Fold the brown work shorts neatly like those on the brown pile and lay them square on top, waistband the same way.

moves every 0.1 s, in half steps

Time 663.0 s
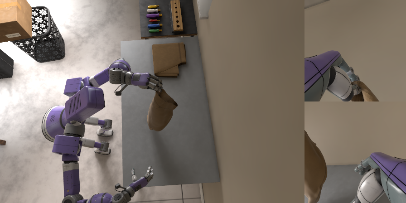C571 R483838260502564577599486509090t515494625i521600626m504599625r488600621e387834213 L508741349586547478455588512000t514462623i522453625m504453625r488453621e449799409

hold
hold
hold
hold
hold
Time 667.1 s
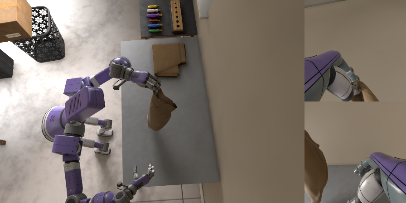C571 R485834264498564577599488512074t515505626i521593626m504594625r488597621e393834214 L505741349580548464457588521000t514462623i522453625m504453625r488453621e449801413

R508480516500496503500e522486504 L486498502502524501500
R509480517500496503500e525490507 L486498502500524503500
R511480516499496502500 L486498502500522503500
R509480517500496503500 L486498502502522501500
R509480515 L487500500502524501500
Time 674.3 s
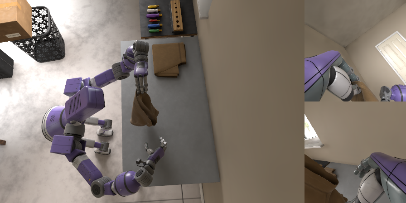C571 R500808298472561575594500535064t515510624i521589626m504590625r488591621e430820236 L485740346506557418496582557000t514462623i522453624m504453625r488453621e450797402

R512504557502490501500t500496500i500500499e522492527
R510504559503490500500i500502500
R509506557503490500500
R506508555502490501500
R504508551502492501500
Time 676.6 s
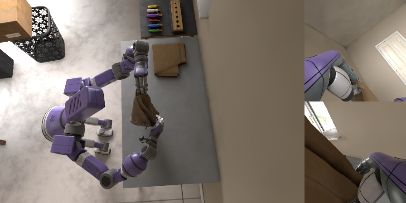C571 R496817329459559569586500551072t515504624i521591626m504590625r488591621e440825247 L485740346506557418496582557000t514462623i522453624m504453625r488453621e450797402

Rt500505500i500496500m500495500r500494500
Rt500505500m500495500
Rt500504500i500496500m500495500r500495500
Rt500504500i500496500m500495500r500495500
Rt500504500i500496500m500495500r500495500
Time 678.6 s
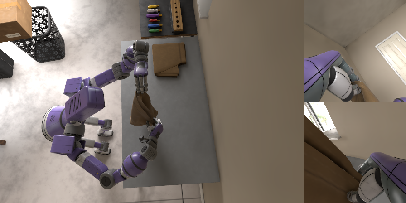C571 R496817329459559569586500551013t515530625i521558626m504558626r488562621e440825247 L485740346506557418496582557000t514462623i522453624m504453625r488453621e450797402

Rt500505500i500493500m500495500r500496500
Rt500506500i500493499m500494500r500496500
Rt499506500i500492498m500494500r500496500
Rt499506499m500494499r500496500
Rt500508499m500494499r500496500
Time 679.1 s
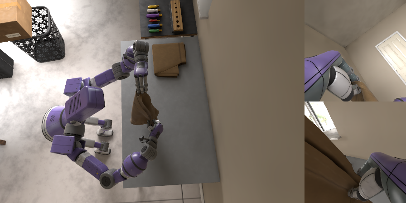C571 R496817329459559569586500551001t515534625i521551626m504551626r488555621e440825247 L485740346506557418496582557000t514462623i522453624m504453625r488453621e450797402

Rt501515495i499492497m500496498r500492500
Rt503532486i498482492m501491495
Rt506546473i496472485m501486491r500495500
Rt507547472i497471484m501485491
Ri497471484
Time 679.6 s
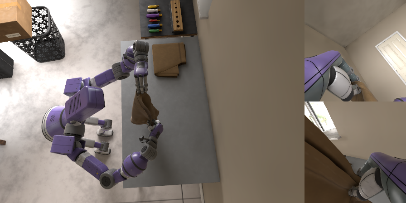C571 R496817329459559569586500551000t515536625i521551626m504550626r488547622e440825247 L485740346506557418496582557000t514462623i522453624m504453625r488453621e450797402

hold
hold
hold
hold
hold
Rt507547472
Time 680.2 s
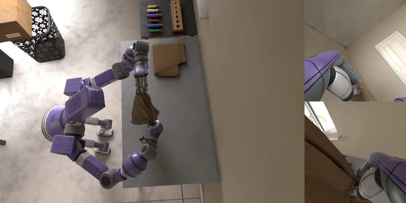C571 R496817329459559570586500551000t514537625i521550626m504549625r488547622e440825247 L485740346506557418496582557000t514462623i522453624m504453625r488453621e450797402

hold
hold
hold
hold
hold
hold
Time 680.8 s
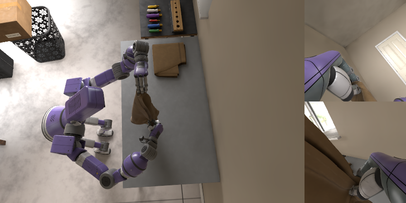C571 R496817329459559570586500551000t514538625i521550626m504549625r488547622e440825247 L485740346506557418496582557000t514462623i522453624m504453625r488453621e450797402

hold
hold
hold
hold
hold
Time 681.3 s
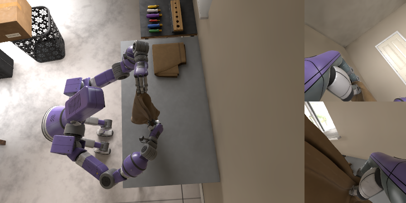C571 R496817329459559570586500551000t514538625i521550626m504549625r488547622e440825247 L485740346506557418496582557000t514462623i522453624m504453625r488453621e450797402

hold
hold
R500494493498502499500 L499496504499496502500
R499486484496504495500 L500492507500490503500
R500478477493506492500 L500490510503486502500
R501474473492508491500 L499488512503484502500
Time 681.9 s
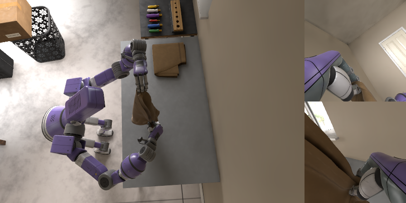C571 R496814325463563569587498548000t514538625i521550626m504549625r488547622e438823246 L486739348511558420491581558000t514462623i522453624m504453625r488453621e450797403

R500470470490508490500 L499488514503482502500e488494526
R502468468490510487500 L499490514503480502500e489494527
R500464464490510487500 L499490514504476505500
R499460462488510486500 L500490513504474505500
R501458460488512486500e475462486 L500492513504474505500
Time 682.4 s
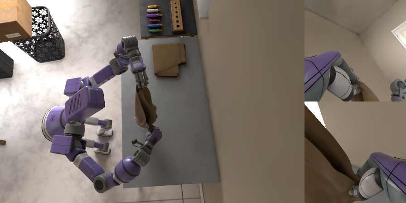C571 R497805316478573565591492541000t514538625i521550626m504550625r488547622e434816242 L486737352525562425475579557000t514462623i522453625m504453625r488453621e447795410

R501458460487512485500e479468489 L501494516505472506500
R499456459486514482500e477468487 L501498516505470506500
R501458460486514482500e479472489 L500500513506470505500
R499460459485514483500 L501508511506468505500
R500460457485514483500 L503512510505468506500
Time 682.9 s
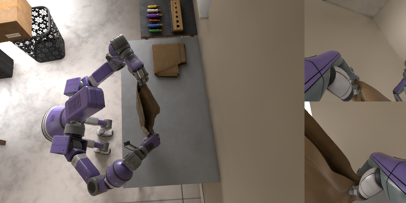C571 R498794304498583556593482530000t514538625i521550626m504550626r488547622e428808239 L487738356541567438456574550000t514462623i522453625m504453625r488453621e444794415

R501462460486514482500 L503518510505468506500
R499464462485514481500 L504520508506468505500
R496466462483514482500 L504526508506466505500
R498470463483514482500 L504532505507466508500
R498476466485514481500 L505536504507468508500
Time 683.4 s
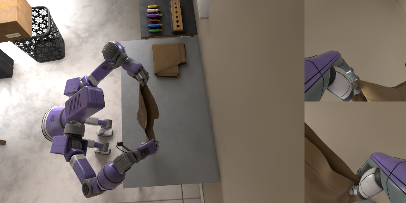C571 R499785294519588543593469522000t514538625i521550626m504550626r488547622e423803237 L489745358553573456438568538000t514461623i522453625m504453625r488453621e442794420

R498478466485514481500m501484491 L504542501507468508500
R499480469486514482500 L504546501505468506500
R498484473487514485500e490502493 L506548499505470506500t507461477
R497486475485514483500m501484491 L507550498505470506500e496500505
R498488476487514485500 L505550496506472505500
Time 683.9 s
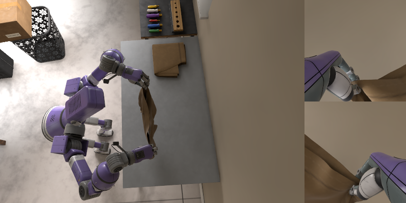C571 R499781285538588527589457515000t514539625i521550626m504550626r488547622e419802234 L491758359559577476425563521000t514461623i522453625m504453626r488453621e441795422

R497490478487512485500 L504550495506472505500
R497492480488512486500 L505552494505474506500
R499494482490510487500 L506548492505476506500
R498496486490510487500e496510492 L506544495505478506500
R499496489491508488500e504514495 L505540494504480505500
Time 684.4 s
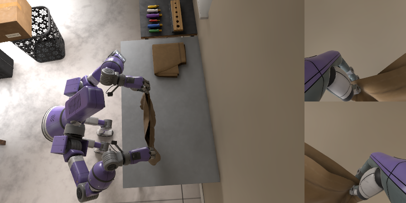C571 R499779280552585514584447511000t513539624i521550626m503550626r488547622e416803231 L492772358558581493419559506000t514461623i522453625m504453626r488453621e442796421

R499496489492508491500 L505538494505482504500
R497496490493506492500 L504532495505484504500
R498496493495506494500 L502524497503488502500
L501512498502492501500
L500504500
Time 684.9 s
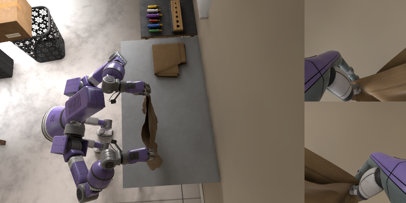C571 R499778278556582507582443510000t514539624i521550626m503550626r488547622e416804230 L493778357557582501418557499000t514461623i522453625m504453626r488453621e444796418

hold
hold
hold
hold
hold
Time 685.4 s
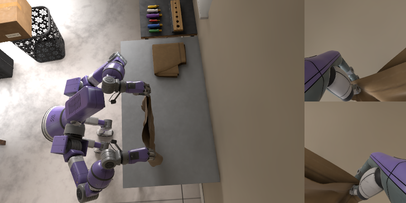C571 R499779278556582507582443510000t514539624i521550626m503550626r488547622e416804230 L493778357557582501418557498000t514461623i522453625m504453626r488453621e444796418

hold
hold
hold
hold
hold
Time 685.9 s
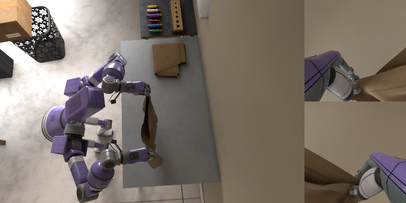C571 R499779278556582507582443510000t514539624i521550626m503550626r488547622e416804230 L493778357557582501418557498000t514461623i522453625m504453626r488453621e444796418

hold
hold
hold
hold
hold
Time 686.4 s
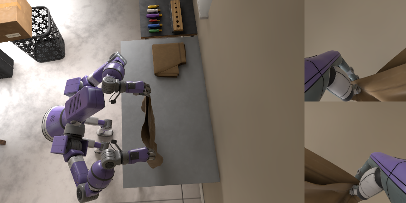C571 R499779278556582507582443510000t514539624i521550626m503550626r488547622e416804230 L493778357557582501418557498000t514461623i522453625m504453626r488453621e444796418

hold
hold
hold
hold
hold
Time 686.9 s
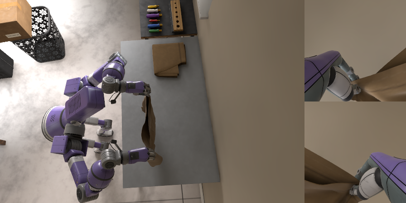C571 R499779278556582507582443510000t514539624i521550626m503550626r488547622e416804230 L493778357557582501418557498000t514461623i522453625m504453626r488453621e444796418

Ri496471484
hold
hold
hold
B499500500
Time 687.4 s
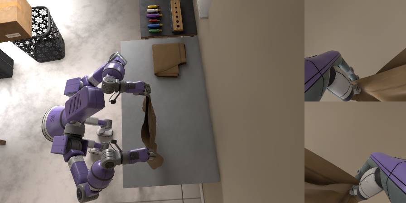C571 R499779278556582507582443510000t514539624i521550625m503550626r488547622e416804230 L493778357557582501418557498000t514461623i522453625m504453626r488453621e444796418

B493499500
B481497500
R494496498 B468495500
B456493500
B447492500
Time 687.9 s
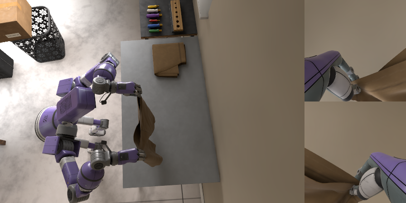C571 R484779277556582507582443510000t514539624i521550625m503550626r488547622e403804229 L478778355557582501418557498000t514461623i522453625m504453626r488453621e432796417

B441491500
B439491500
B436491501
B438491501
B444491500
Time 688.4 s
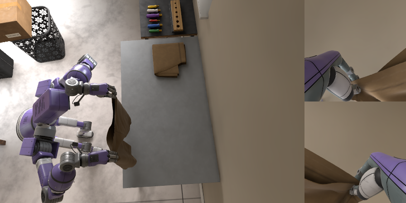C571 R450778275557582507582443510000t514539624i521550625m503550626r488547622e370804227 L444778353557582501418557498000t514461623i522453625m504453626r488453621e398796414

R504502498500500500500 B452492500
B462494500
B473496500
B486498500
hold
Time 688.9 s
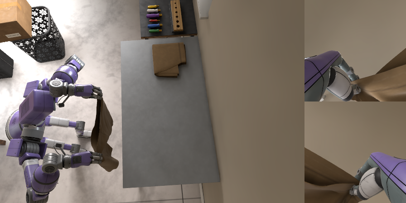C571 R434778273557582507581443510000t514539624i522550625m503550626r488547622e351804225 L428778352558582501418558498000t514461623i522453625m504453626r488453621e380796413

hold
hold
hold
hold
hold
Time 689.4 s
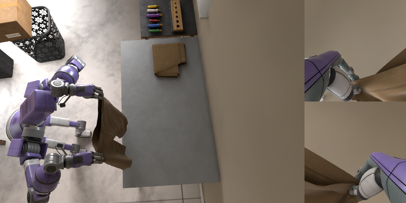C571 R435779273557582507581443510000t514539624i522550625m503550626r488547622e352804225 L429778352557582501418557498000t514461623i522453625m504453626r488453621e380796413

hold
R500500500 L500498500
hold
hold
hold
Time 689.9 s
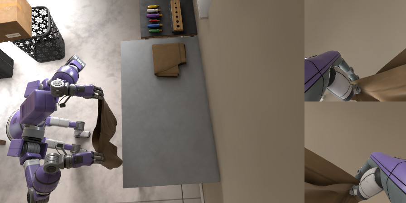C571 R435779274557582507582443510000t514539624i522550625m503550626r488547622e352804225 L429778352557582501418557498000t514461623i522453625m504453626r488453621e380796413

hold
hold
hold
hold
hold
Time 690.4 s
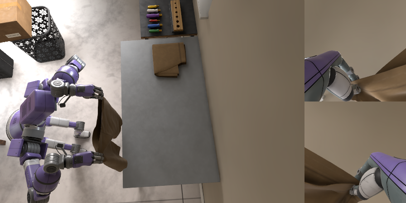C571 R435779274556582507582443510000t514539624i522550625m503550626r488547622e352804225 L429778352557582501418557498000t514461623i522453625m504453626r488453621e380796413

hold
hold
hold
hold
hold
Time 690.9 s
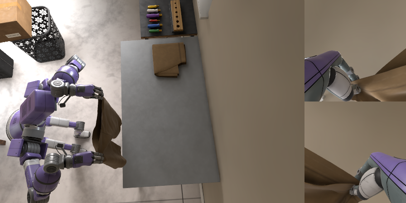C571 R435779274557582507582443510000t514539624i522550625m503550626r488547622e352804225 L429778352557582501418557498000t514461623i522453625m504453626r488453621e380796413

hold
hold
hold
hold
hold
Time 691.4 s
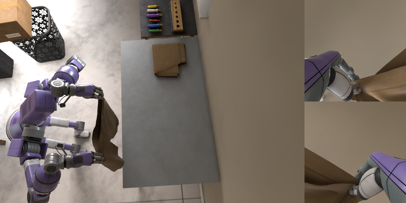C571 R435779274556582507582443510000t514539624i522550625m503550626r488547622e352804225 L429778352557582501418557498000t514461623i522453625m504453626r488453621e380796413

hold
hold
hold
hold
hold
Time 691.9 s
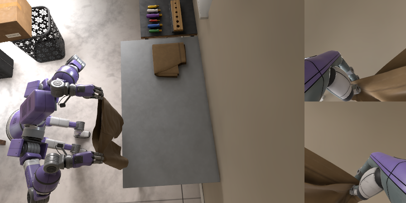C571 R435779274557582507582443510000t514539624i522550625m503550626r488547622e352804225 L429778352557582501418557498000t514461623i522453625m504453626r488453621e380796413

hold
hold
hold
hold
hold
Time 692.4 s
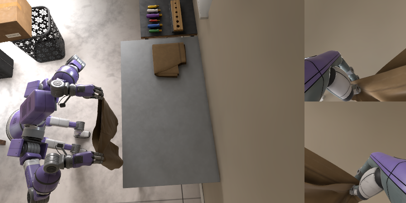C571 R435779274556582507582443510000t514539624i522550625m503550626r488547622e352804225 L429778352557582501418557498000t514461623i522453625m504453626r488453621e380796413

hold
hold
hold
hold
hold
